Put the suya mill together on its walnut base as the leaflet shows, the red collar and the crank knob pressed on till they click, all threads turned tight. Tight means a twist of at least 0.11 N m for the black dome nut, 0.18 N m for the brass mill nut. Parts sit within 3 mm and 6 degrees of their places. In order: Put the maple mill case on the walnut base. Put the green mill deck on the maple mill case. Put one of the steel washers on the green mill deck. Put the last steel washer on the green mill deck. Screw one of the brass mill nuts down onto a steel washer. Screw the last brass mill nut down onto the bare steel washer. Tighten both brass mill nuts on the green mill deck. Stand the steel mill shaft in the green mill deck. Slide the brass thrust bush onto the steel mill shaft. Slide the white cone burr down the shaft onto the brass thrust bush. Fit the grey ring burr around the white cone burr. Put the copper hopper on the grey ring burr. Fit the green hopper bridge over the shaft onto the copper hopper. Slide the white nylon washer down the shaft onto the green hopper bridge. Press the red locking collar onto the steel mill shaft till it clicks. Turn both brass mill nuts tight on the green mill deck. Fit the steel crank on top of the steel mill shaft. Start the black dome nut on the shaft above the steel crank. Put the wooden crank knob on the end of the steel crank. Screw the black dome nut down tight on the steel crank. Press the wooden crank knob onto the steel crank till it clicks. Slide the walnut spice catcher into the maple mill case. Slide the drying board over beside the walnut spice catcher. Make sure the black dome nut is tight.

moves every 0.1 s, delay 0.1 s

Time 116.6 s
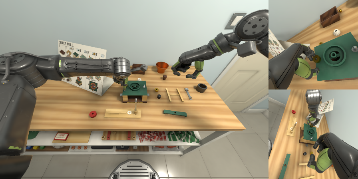C546 R553565328500600500409500542010t517529606i517565608m507544574r490540566l479539559e625545271 L486601351500600500527500404034t515476624i523424626m506430625r490460566l479461560e420542305 E500546

L499499521i500505499e505503502
L486499513i500499500m500502500e493501498
L480499501i500497501
L476499497
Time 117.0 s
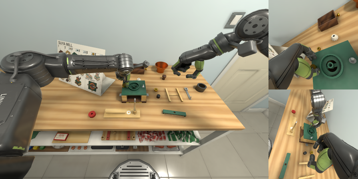C546 R553565328499600500409499542010t517529606i517565608m507544574r490540566l479539559e623545271 L486600358500600499526500403031t517479625i524434625m506431625r490460566l479461560e421541306 E500546

L477499494t494493498
L484499483t492489498m500499500
L498499473
L512499481t500499500
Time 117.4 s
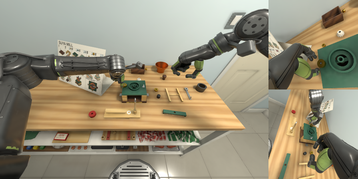C546 R553565329499600500409500542010t517529606i517565608m507544574r490540566l479539559e624545271 L479601354500600500526500404030t514476624i524431626m506431625r490460566l479461560e414541303 E500546

L521498496t501501501
L526499505
L527500509t501501500i501506499e524498508
L513500516i501509498
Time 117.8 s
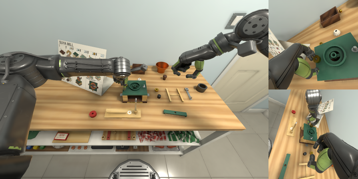C546 R553565329500600500409500542010t517529606i517565608m507544574r490540566l479539559e625545271 L486600351500600500527500404034t514475625i523424627m506429625r490460566l479461560e420541305 E500546

L498498521m501506499
L485499513i500499500
L479499501m500501500
L476499496
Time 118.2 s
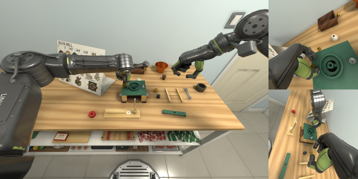C546 R553566328499600500409499542010t517529606i517565608m507544574r490540566l479539559e623545271 L486601358500600500526500403032t517479625i524432625m507431625r490460566l479461560e421542306 E500546

L477499494t494493499
L484499483t492489499
L497499473t497492499e493495496
L511498481t500499500
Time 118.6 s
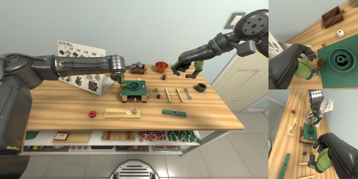C546 R553565329499600500409500542010t517529606i517565608m507544574r490540566l479539559e624545271 L479601354500600500526500404030t514476624i524431625m506431625r490460566l479461560e414542303 E500546

L521498496t501502500
L526499506
L526500509i501507499
L514499516i500509499
